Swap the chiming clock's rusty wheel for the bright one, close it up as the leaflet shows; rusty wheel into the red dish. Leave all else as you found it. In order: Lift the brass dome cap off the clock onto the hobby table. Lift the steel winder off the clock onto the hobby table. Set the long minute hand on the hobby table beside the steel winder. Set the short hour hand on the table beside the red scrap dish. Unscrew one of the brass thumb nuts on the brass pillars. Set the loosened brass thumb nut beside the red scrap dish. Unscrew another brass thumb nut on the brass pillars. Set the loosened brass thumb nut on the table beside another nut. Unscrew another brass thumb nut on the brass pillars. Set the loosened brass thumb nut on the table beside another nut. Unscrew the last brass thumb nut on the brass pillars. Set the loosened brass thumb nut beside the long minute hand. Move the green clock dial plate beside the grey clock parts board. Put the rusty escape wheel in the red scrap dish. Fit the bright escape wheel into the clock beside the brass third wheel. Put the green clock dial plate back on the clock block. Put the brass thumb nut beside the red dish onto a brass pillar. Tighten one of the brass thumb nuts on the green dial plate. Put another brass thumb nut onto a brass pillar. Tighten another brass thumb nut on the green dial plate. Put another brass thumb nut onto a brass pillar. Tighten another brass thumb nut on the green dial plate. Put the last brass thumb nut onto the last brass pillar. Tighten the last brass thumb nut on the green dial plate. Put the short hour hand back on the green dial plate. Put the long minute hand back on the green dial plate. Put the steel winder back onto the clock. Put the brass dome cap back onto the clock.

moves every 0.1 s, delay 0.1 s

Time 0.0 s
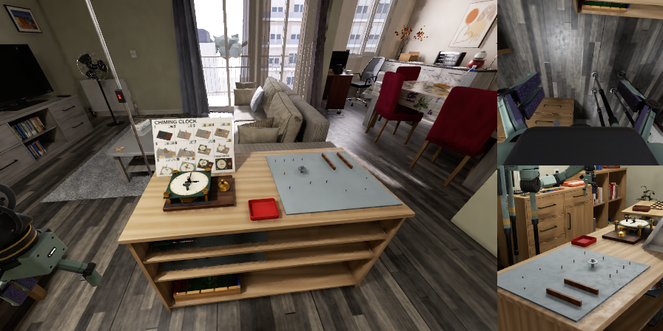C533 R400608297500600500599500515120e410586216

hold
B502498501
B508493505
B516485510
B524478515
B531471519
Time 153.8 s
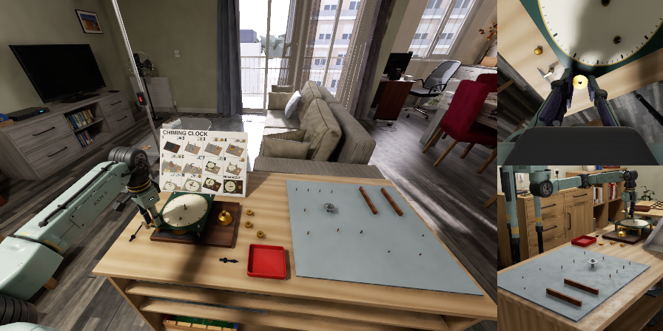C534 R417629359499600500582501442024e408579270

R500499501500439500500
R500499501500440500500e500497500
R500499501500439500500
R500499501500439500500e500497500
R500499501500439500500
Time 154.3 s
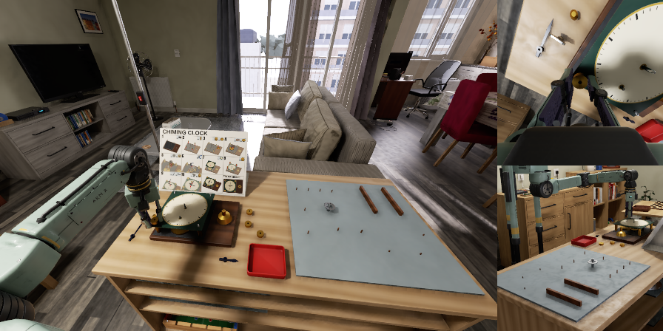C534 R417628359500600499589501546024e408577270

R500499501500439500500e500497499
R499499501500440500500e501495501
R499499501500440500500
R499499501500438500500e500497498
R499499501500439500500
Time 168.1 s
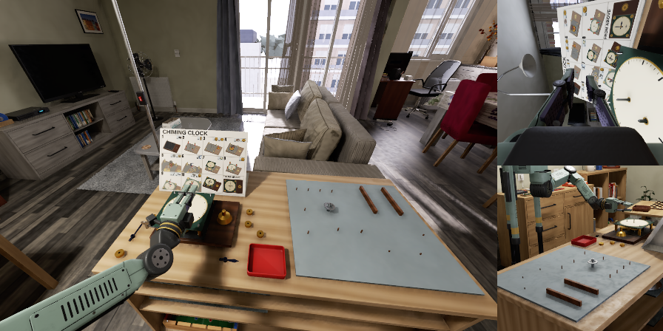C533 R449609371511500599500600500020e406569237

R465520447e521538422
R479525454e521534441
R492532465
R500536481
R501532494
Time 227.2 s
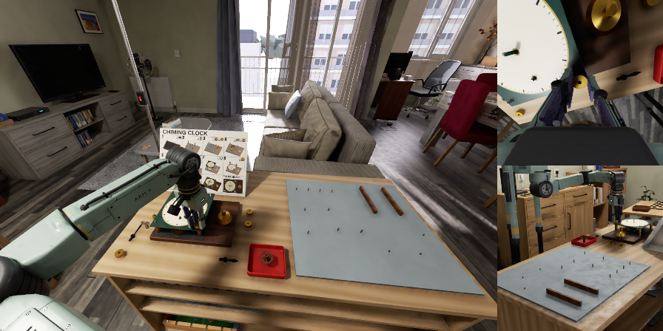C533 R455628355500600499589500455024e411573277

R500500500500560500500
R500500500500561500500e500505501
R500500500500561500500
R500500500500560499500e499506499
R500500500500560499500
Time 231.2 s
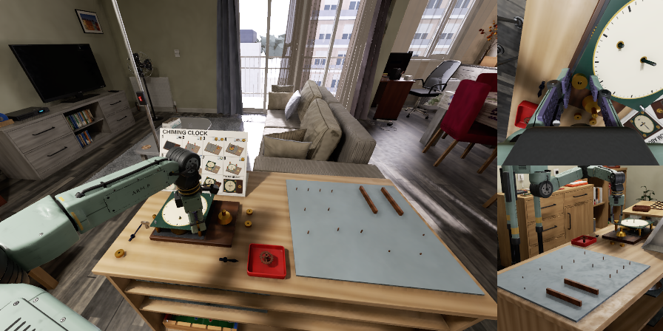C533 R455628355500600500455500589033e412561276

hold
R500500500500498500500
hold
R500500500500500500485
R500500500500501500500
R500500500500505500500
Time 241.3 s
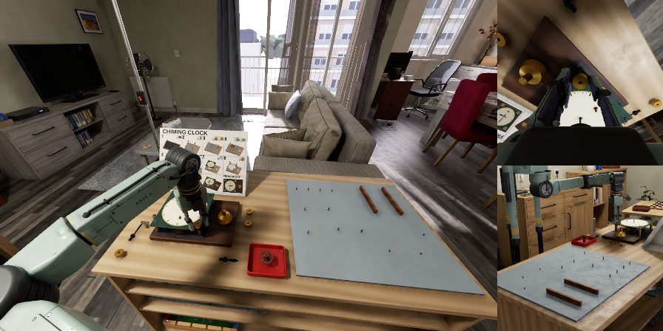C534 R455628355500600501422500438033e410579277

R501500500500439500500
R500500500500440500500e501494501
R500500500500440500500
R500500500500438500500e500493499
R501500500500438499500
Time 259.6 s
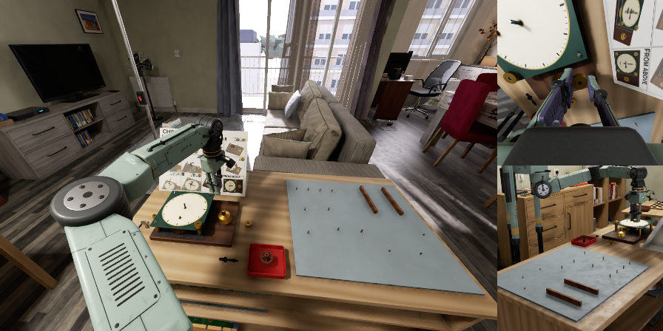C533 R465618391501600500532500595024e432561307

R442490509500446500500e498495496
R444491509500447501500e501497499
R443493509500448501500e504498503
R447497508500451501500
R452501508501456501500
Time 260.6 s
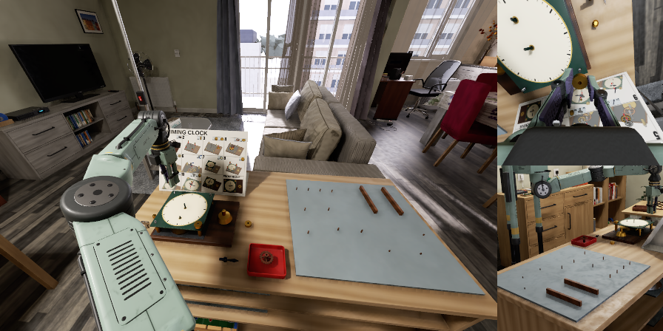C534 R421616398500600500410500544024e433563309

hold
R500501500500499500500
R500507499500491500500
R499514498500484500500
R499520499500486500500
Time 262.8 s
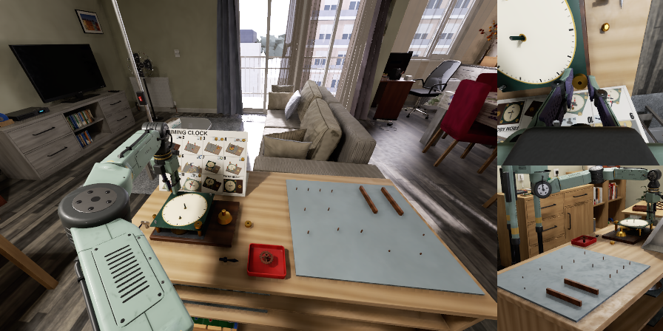C533 R421626398500600500403499525024e431566308

hold
R500500499
R500501499
R500503499
R500504500
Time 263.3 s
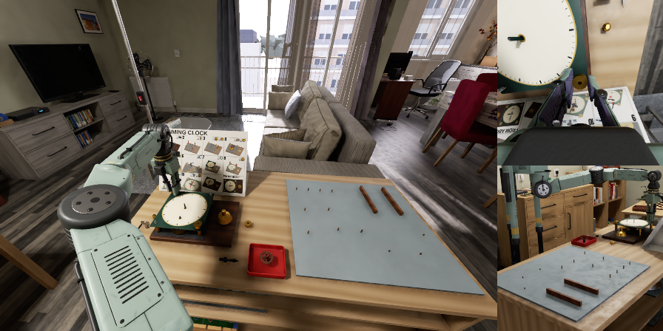C534 R421627398500600500403500525024e431567308

R499504500
R499503500500500501500
R500504500501500501500
R500505500
hold
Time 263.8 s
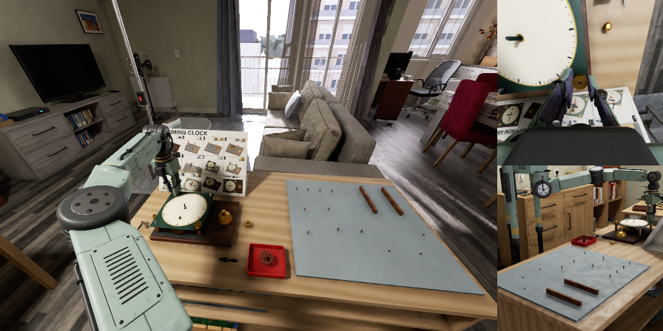C533 R421628398500600501403499525024e430567308

R499505500500500500500
hold
hold
R500505501
R500501500
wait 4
R499501501499524500500
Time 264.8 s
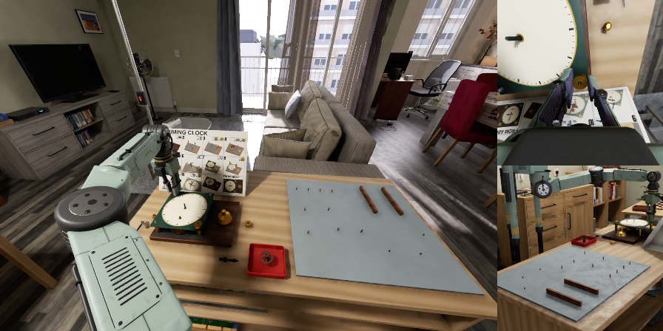C533 R421628398500600501403499525024e430567307

R499501501499549501500
R499501501500560501500e500503502
R500501501500562500500
R500501501500560500500e500503500
R500501501500561500500
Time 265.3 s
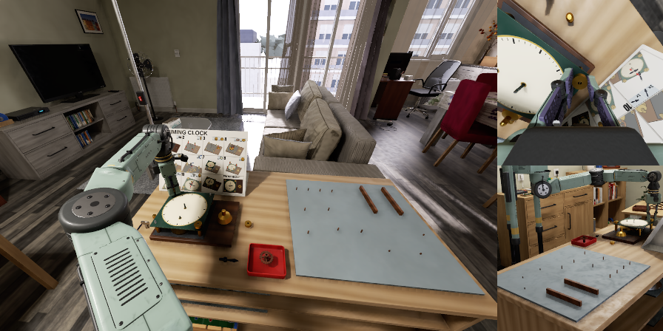C533 R421627398500600501448499585024e430569308

R500501501500561500500e501502502
R500501501500561500500
R500501501500561500500
R500500501500562500500e501502500
R501500501501561500500
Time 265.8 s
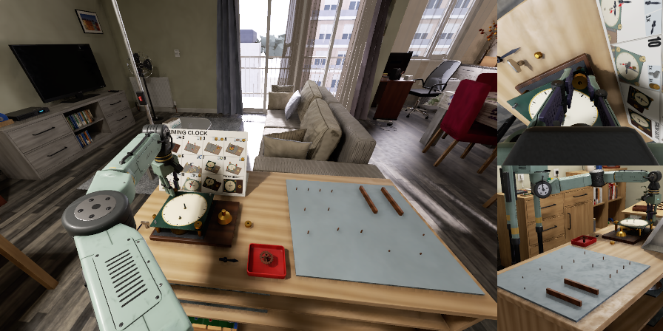C533 R421628398501600500561500580024e431571308

R501500500501562500500
R501500500500562500500e500502499
R501500500500561500500
R500500500500560500500e501500501
R500500500500560500500
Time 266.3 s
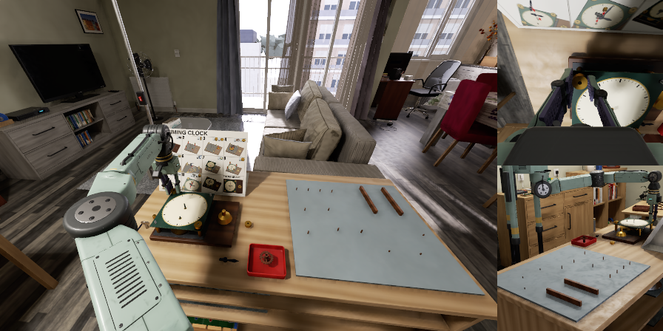C533 R421628398501600500598499482024e431572309

R500500500500560500500e500501498
R500500500500561500500
R500500500500562500500e500500499
R500500499500561500500
R500500499500561500500
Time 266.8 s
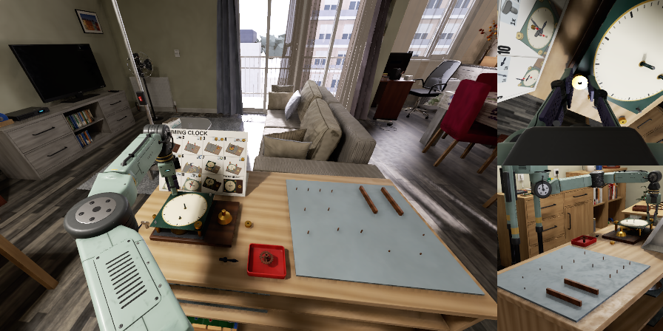C533 R421628398500600499529499404024e431572309

R500500500500560500500e499502498
R499500500500561500500
R499500500500561500500e500498500
R499500500500560500500
R499500500500557500514
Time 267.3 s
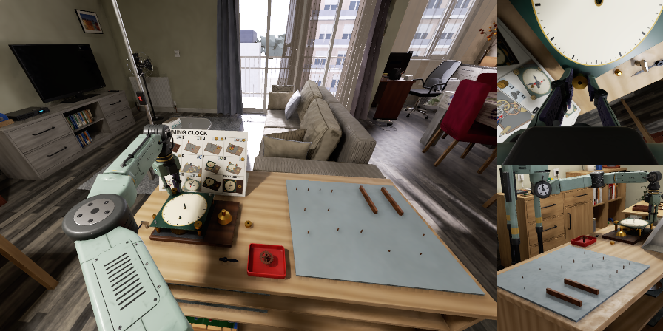C533 R421628398499600500437499423024e430573308

R499500500500538500509
R500500500500512500500
R500500500500479500500e500498499
R500500500500454500500
R500500500500442500500e501497500
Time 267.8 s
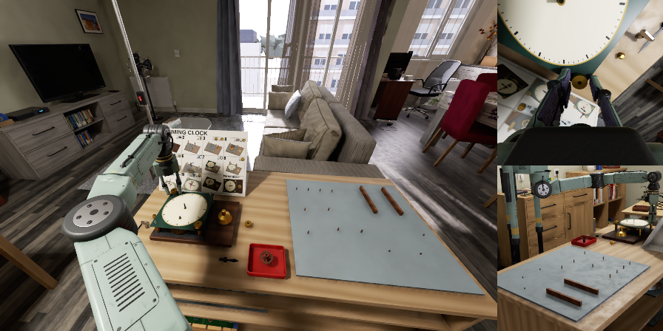C534 R421628398499600500415499448033e430574308

R501501500500439500500
R501500500500438500500e501497501
R500500500500440500500
R500500500500440500500
R501500500500440499500e500498499
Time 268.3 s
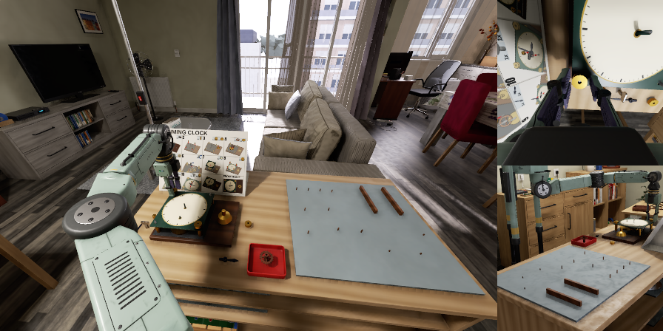C533 R421628398500600499496499400033e430572308

R500500500500439500500
R500499500500439500500
R501501500500440500500e500497500
R500501500500440500500
R500499500500439500500
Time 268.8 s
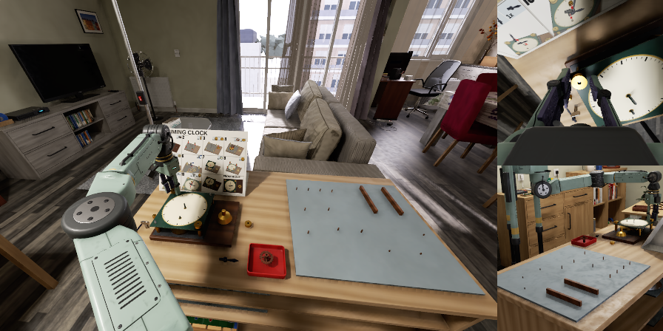C534 R421628398500600500591500459033e430572308

R500499500500439500500e500498500
R500500500500440500500
R500500500500439500500e500496499
R500500501500440500500
R499500501500440500500
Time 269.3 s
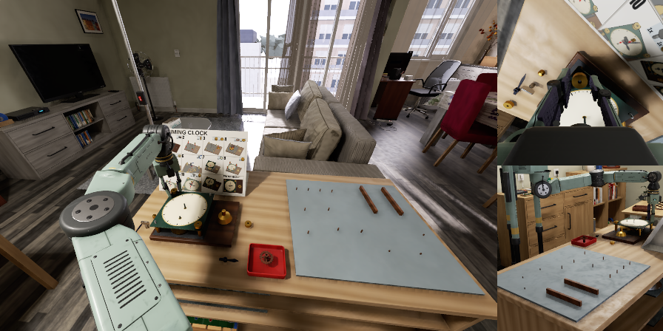C534 R421628398500600500578500562033e430571308

R500500500500440500500e500497499
R499500500500439500500
R499499500500439500500e501495499
R500501500500439500500
R500500500500439500500e501494498
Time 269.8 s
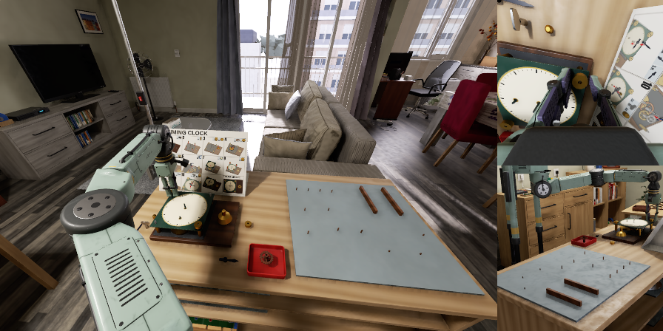C534 R421628398500600500482500598033e431570308

R500500500501439500500
R499499499500440500500
R500500499500444500500
R500500500500464500500e501497500
R500500500500486500500
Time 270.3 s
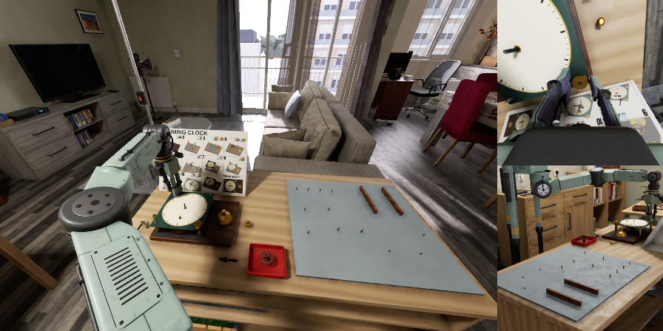C534 R421628398500600500409500541033e431568308

hold
hold
R500500500500501500485
R500500501500505500500
R500500501500525500500
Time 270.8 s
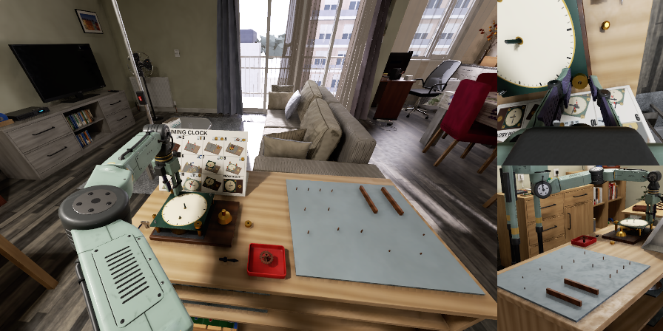C534 R421627398500600500404500529032e431567308

R500500501500547500500
R500500501500559499500e501501501
R500500500500560500500
R500500500500560500490
R501500500500562500500
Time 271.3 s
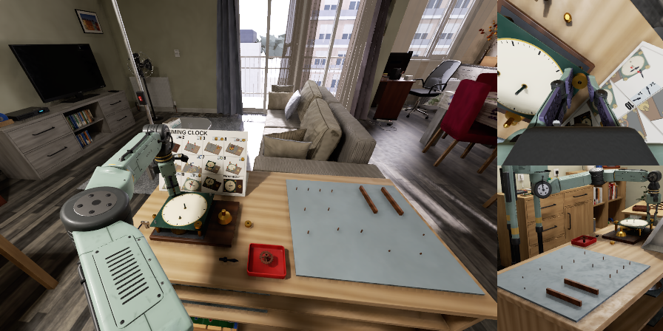C533 R421628398500600500452500587024e431568308

R501500500500562500500e500501501
R501500500500561500500
R500500500500560500500
R500500500500561500500e500501501
R500500500500560500500
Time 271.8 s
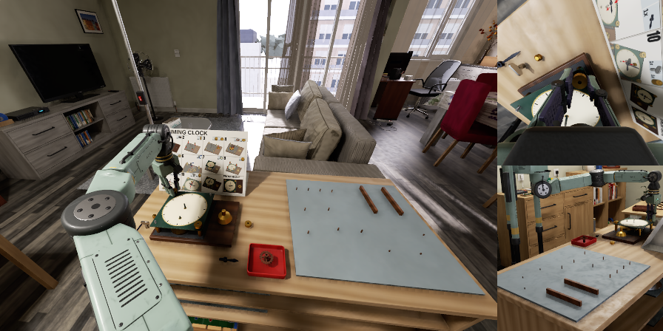C534 R421628398500600500565500576024e431571308

R500500500500561500500
R500500500500561500500e500501500
R500500500500561500500
R500500500500560500500
R500500500500561500500e499503498
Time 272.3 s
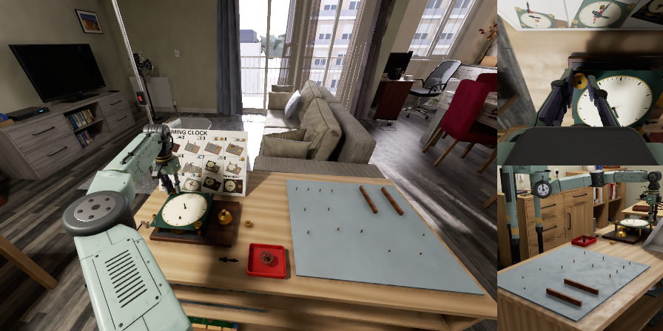C533 R421628398500600500597500478024e430571308

R500500500500561500500
R500500500500561500500e500499499
R500500500500561500500
R499500500500560500500
R499500500500561500500e499503498
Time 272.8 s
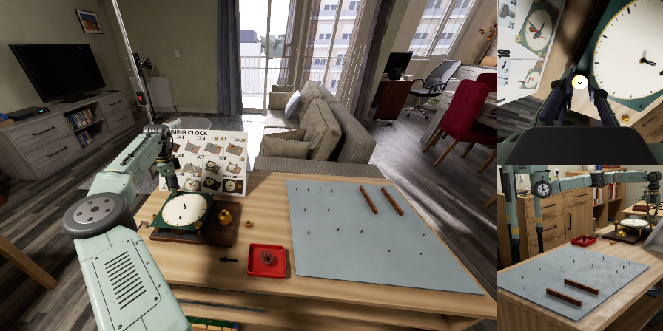C533 R421628398500600500526500403024e430572308

R499500500500562500500
R500500500500562500500e500500501
R500500500500561500500
R500500501500560500500e501500501
R500500501500557500514
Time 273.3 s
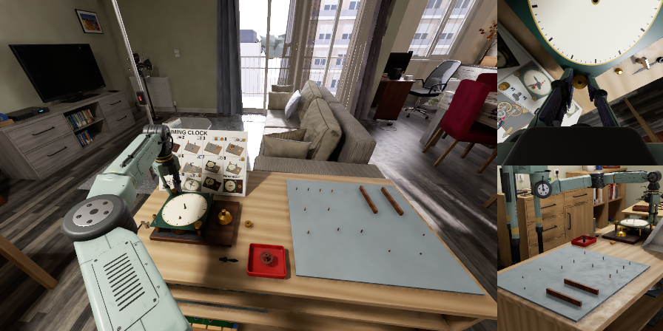C534 R421628398500600500426500433024e430573308

R500500500500538500509
R500500500500511500500
R500500500500479500500e500498500
R500500500500454500500
R500500500500441500500e500498499
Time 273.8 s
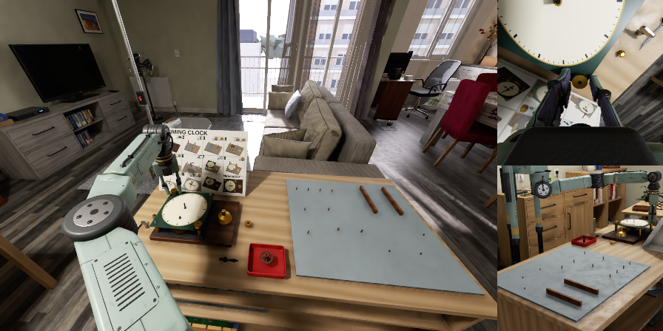C534 R421628398500600500413500451033e430574308

R500501500500439500500
R500500500500440500500e500498498
R501500500500440500500
R500500500500439500500e501495500
R500500500500438500500
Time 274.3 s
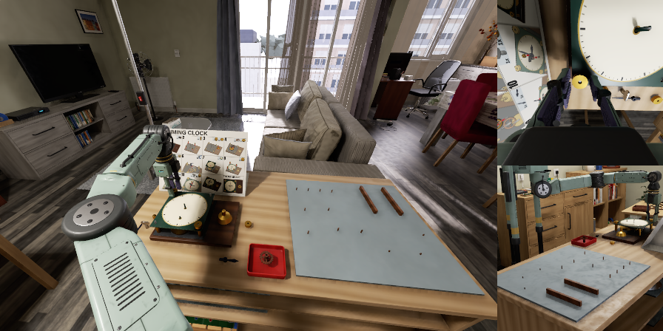C533 R421628398500600500503500400033e430573308

R500499500500440500500
R501500500500438500500e500500499
R500501500500440500500
R500500500500439500500e501497501
R500500500500439499500
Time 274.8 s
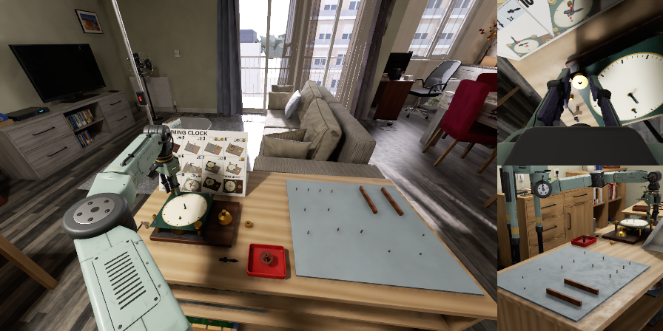C533 R421628398500600500590500457033e430572308

R500500500500439500500e501496500
R500500500500439500500
R500500501500439500500
R500500501500440500500e501498499
R500500500500440500500
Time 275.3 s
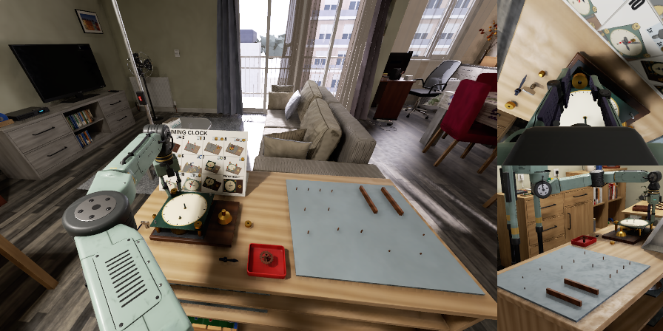C533 R421628398500600500579500561033e431571308

R500499500500439500500e500497498
R500500500500439500500
R500500500500439500500e501495501
R500500500500439500500
R499500500500438500500
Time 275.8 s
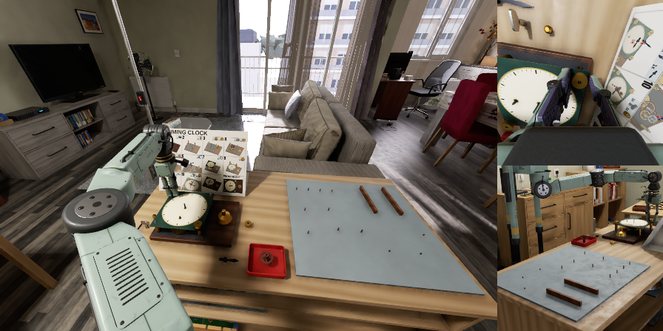C534 R421628398500600500483500598033e431570308

R500500500500440500500e500498499
R500500500500440500500
R500500500500443500500e501494499
R499500500500463500500
R500499500500486500500
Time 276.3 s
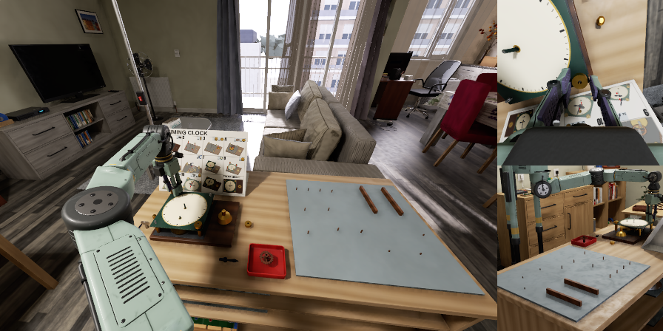C533 R421628398500600500406500535033e431568308

hold
hold
R500500499500501500485
R500500499500505500500
R500500500500525500500
R499500500500547500500
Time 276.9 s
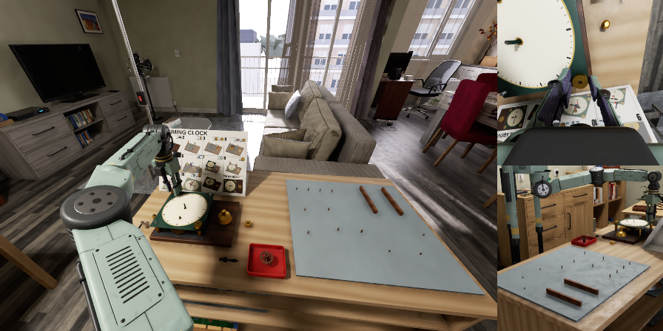C533 R421628398500600500405500532029e431567308

R500500500500558500500e499503499
R501500500500560500500
R501500500500560500500e500501500
R501500500500560500490
R501500500500561500500
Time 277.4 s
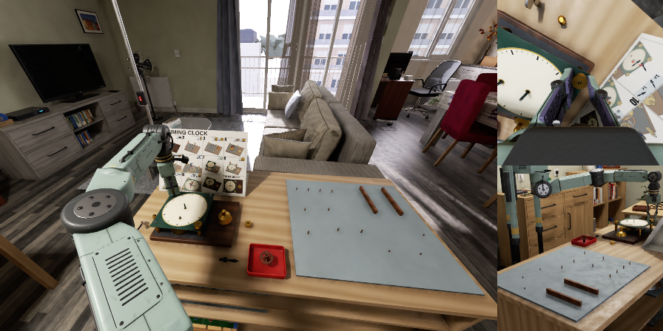C534 R421628398500600500472500596024e431569308

R501500499500562500500e498503499
R501500499500562500500
R501501499500560500500e499500499
R501501499500560500500
R500501499500561500500
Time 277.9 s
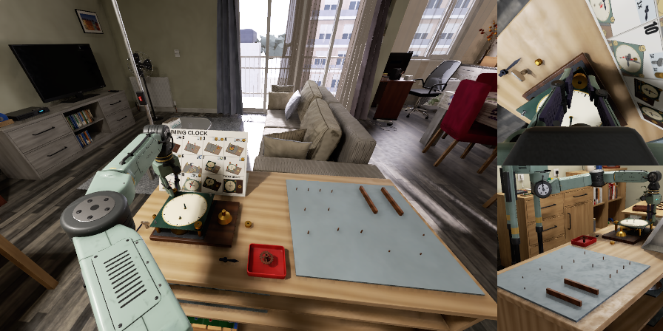C534 R421628398500600500565500576024e430571308

R500501499499560500500e500503500
R500501499499561500500
R500501499499560500500e501501500
R500501499500560500500
R500501499500561500500e500499501
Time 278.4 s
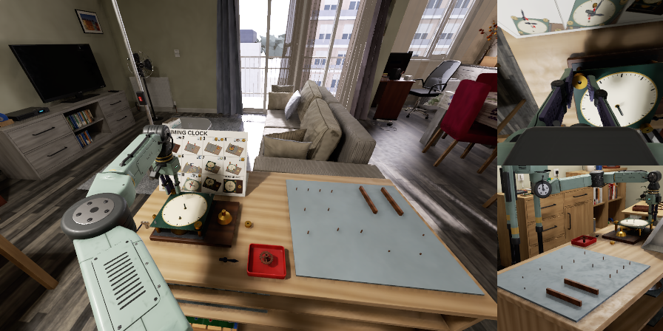C533 R421628398500600500598500478024e430572308

R499501499500561500500
R499501499500562500500
R499501499500561501500e499502501
R499501500500561501500
R499501500500560500500
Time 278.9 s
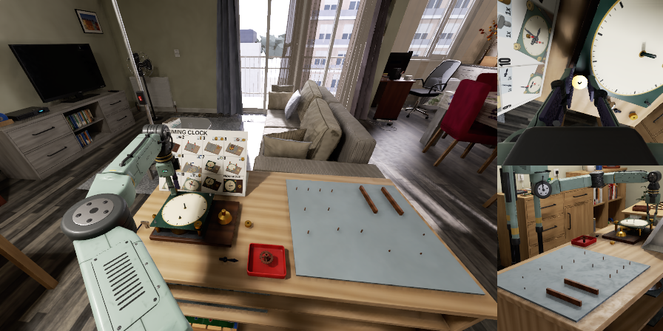C534 R421628398500600500525500403024e430572308

R499501500500561500500e499501499
R499501500500561500500
R499501500500560500500
R500501500500557500514e500500500
R500501500500536500509
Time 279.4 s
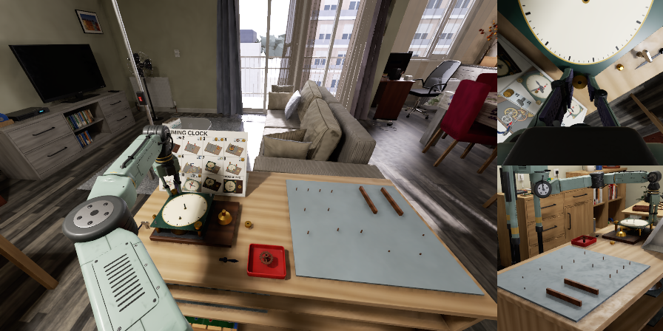C533 R421628398500600500419500441024e430574308

R500501500500512500500
R500499500500479500500
R500499500500454500500
R500500500500442500500e500499499
R500500500500440500500
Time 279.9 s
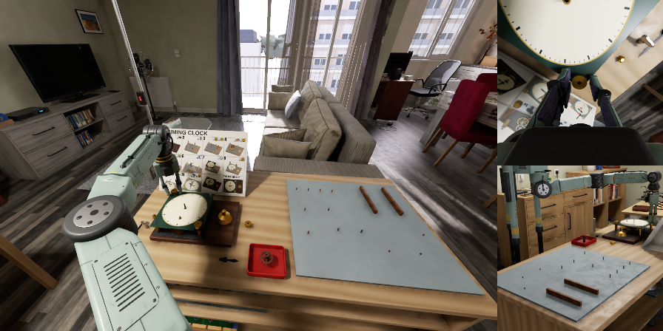C533 R421628398500600500414500450033e430574308

R500500500500438500500e500496499
R501500500500439500500
R500500500500439500500
R500500500500439500500e500498499
R500500500500438500500
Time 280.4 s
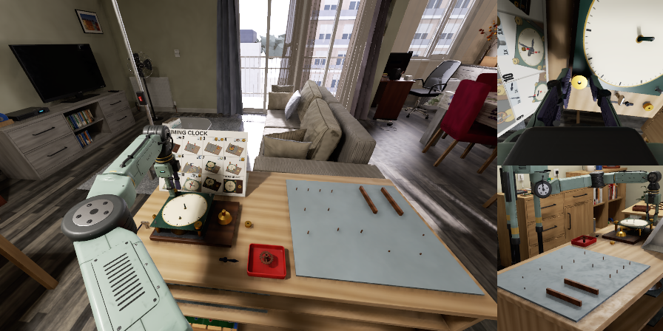C533 R421628398500600500515500401033e430573308

R501499500500438500500
R501500500500438500500e501496502
R500500500500439500500
R500499501500439500500
R500500501500440499500e501499501
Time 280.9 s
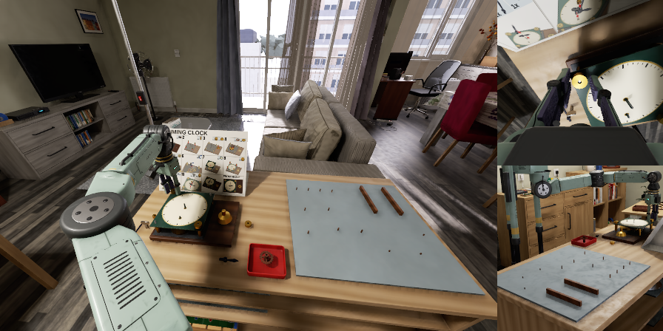C534 R421628398500600500595500469033e430571308

R500501501500439500500
R500500500500438500500
R500500500500439500500e501497501
R499500500500439500500
R500500500500440500500e501495500
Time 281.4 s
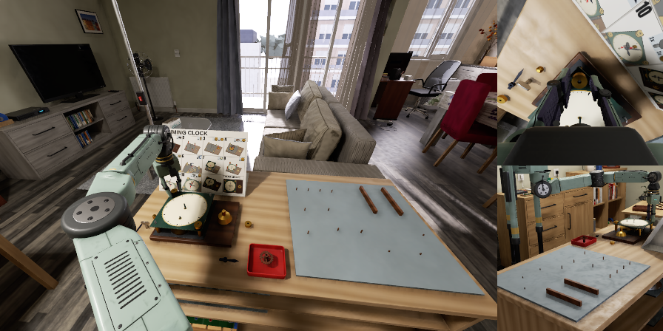C534 R421628398500600500571500570033e430571308

R500500500500439500500
R500500500500439500500
R499500500500439500500e500498498
R499500500500440500500
R499500500500439500500e501495498
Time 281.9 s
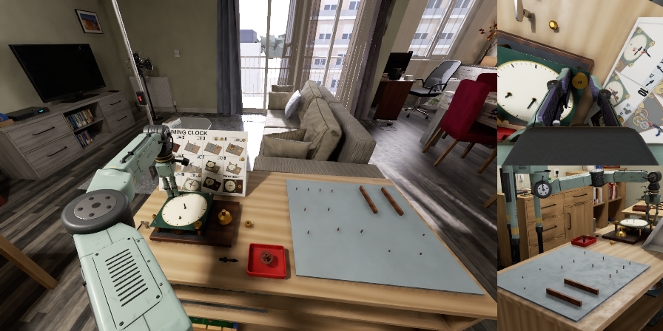C534 R421628398500600500481500598033e431570308

R500500500500439500500
R500500500500444500500
R501499500500464500500
R500500500500485500500
hold
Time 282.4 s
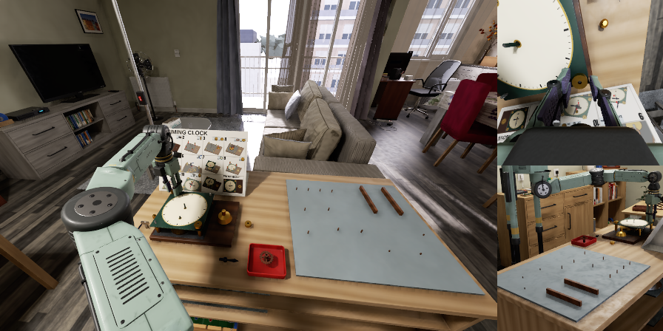C533 R421628398500600500405500531033e431569308

hold
R501500500500501500485
R501500500501505500500
R500499500501525500500e499496499
R499500500500546500500
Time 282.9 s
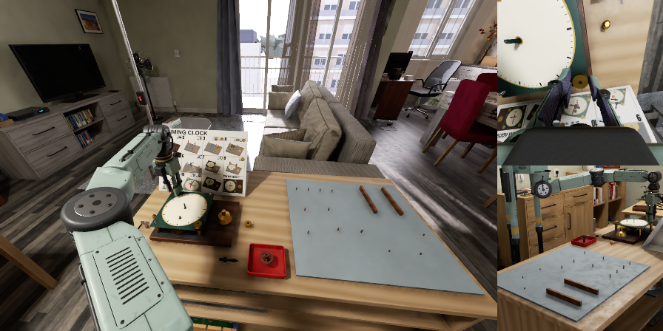C534 R421628398500600500405500531028e431569308

R501500500500559500500
R501500500500561500500
R501500500500560500500e500501500
R501500500500561500490
R501500500500561500500
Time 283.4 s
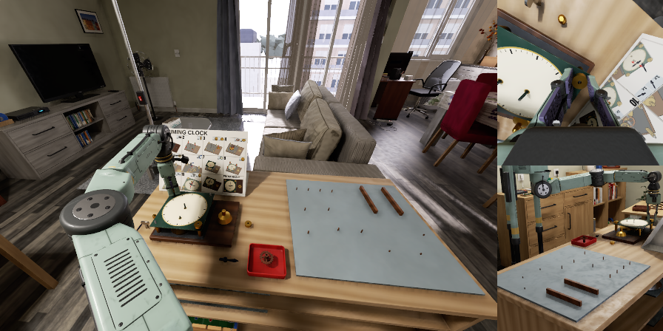C534 R421628398500600500471500596024e430570308

R501500499500561500500e499503500
R501500499500561500500
R501500499500560500500e500499500
R501500499500561500500
R501500499500562500500
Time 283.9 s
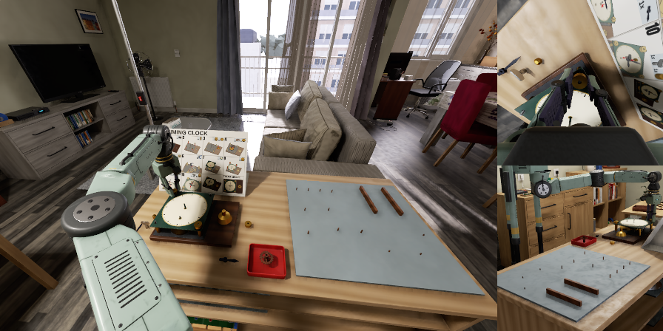C534 R421628398500600500572500570024e430571308

R501500499500561500500e499502500
R500500499500560500500
R500500499500561500500
R500500499500560500500e500500501
R500500499500561500500
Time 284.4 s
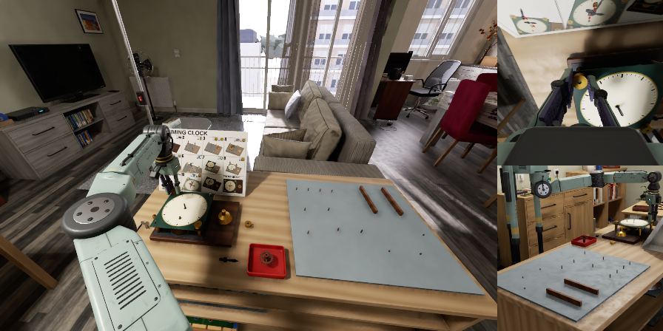C534 R421628398500600500595500468024e430572308

R500500499500562500500
R500500499500562500500e499501499
R500500500500560500500
R500500500500560500500
R500500500500562500500e500500499
